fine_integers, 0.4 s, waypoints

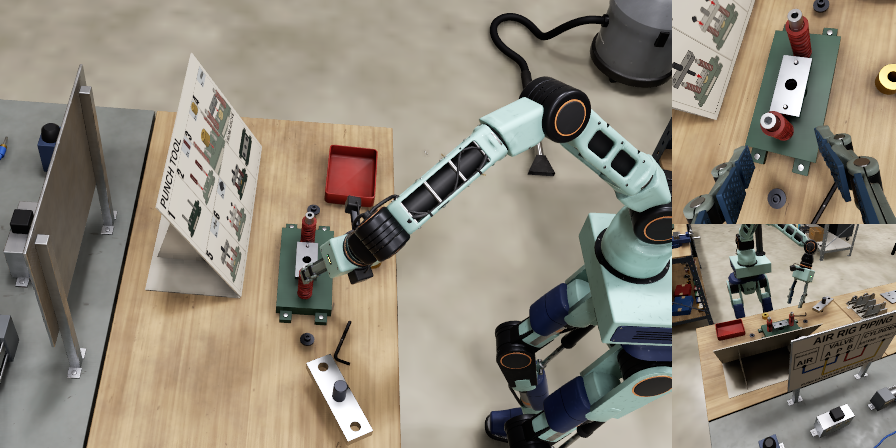R 646 94 1052, 26 -38 -89, -90 -44 -8, 62. Base. Camera 739 1086 2410, -6 -63 -77, -100 0 8
64631,9369,105157,24316,-15529,6488,6214,0,0,0

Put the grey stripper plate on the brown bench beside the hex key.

67472,1263,104282,20898,-19089,4772,6214,-3,0,0
